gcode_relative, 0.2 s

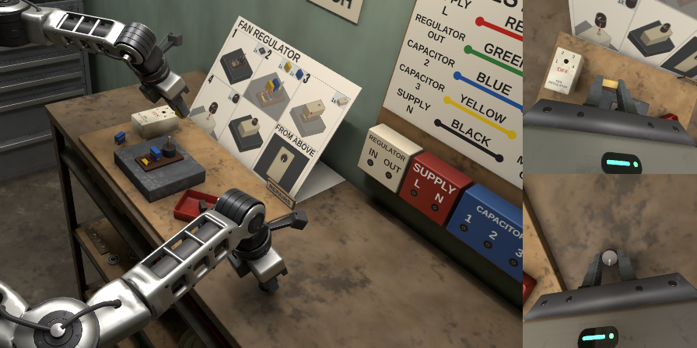R 612 -346 28, 38 1 -93, 4 -100 0, 27. L 627 85 137, 50 14 -85, 27 -96 0, 25. Camera 236 -784 707, 47 63 -61, 85 -51 13

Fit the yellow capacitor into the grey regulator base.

T1 G91 G1 X0.0 Y0.0 Z0.0 A0.0 B0.0 C0.0 S17.4
T2 G91 G1 X-34.9 Y-22.4 Z8.7 A0.2 B0.3 C-1.8 S0.0
